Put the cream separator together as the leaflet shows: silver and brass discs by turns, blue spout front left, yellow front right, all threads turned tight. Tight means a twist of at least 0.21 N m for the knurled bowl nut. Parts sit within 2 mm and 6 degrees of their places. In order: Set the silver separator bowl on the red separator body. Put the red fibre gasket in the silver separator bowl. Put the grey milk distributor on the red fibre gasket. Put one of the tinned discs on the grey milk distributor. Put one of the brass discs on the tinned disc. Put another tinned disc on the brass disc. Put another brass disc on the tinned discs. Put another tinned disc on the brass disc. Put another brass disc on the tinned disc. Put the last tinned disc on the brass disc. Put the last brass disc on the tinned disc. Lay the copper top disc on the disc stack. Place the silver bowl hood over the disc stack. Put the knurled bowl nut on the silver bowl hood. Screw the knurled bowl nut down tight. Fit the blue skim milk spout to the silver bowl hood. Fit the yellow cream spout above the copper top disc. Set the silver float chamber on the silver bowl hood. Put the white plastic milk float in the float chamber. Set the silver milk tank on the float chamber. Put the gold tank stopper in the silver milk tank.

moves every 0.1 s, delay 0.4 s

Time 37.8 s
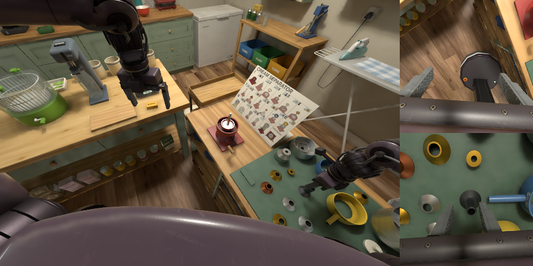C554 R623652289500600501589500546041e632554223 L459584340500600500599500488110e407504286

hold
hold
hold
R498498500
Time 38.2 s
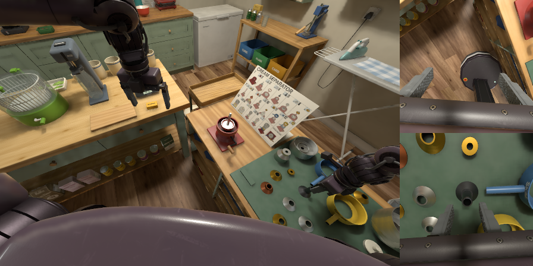C554 R626653286500600501589500546041e631555218 L458584341500600500599500488110e407504286

R498498501
hold
hold
hold
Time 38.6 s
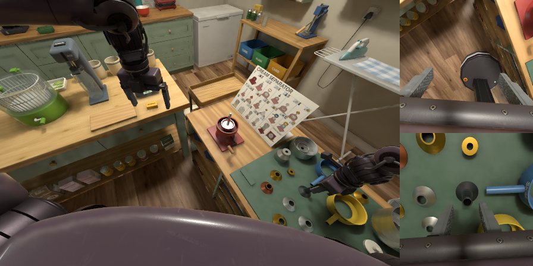C554 R626652286500600501589500546041e631555218 L459584340500600500599500488110e407504286

R500505499
R501511499
R500518499
R499523499
R499521500500500500500
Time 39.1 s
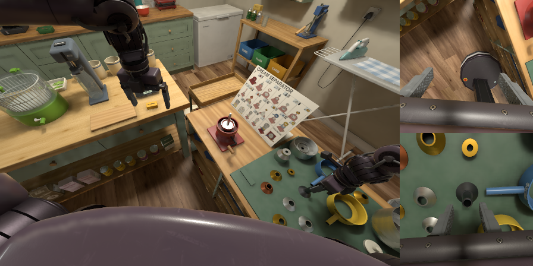C554 R626652287500600501589500546041e631555218 L459584340500600500599500488110e407504286

R499516499
R499510499
R499505499
R499502499
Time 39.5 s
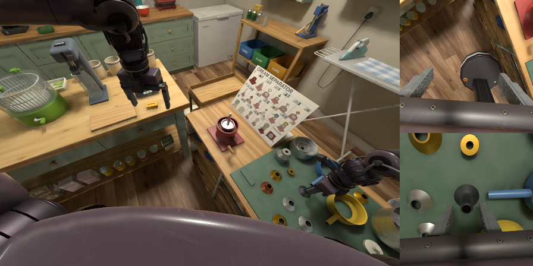C554 R626660287500600501589500546041e632555222 L459584340500600500599500488110e407504286

hold
hold
R499498499500500500470
hold
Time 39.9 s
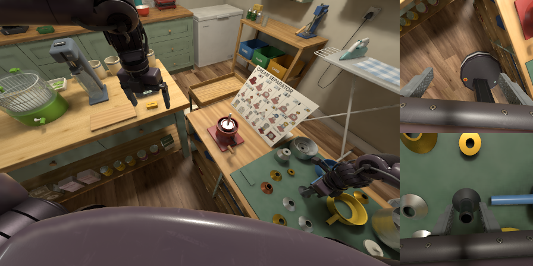C554 R626666287500600500589500546041e632555225 L459584340500600500599500488110e407504286

hold
hold
hold
hold
hold
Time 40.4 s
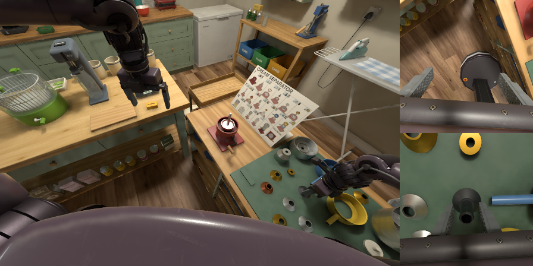C554 R626666287500600500589500546035e632555225 L459584340500600500599500488110e407504286

hold
R496489502
R491479507
R481477517
R471478527
R465478533
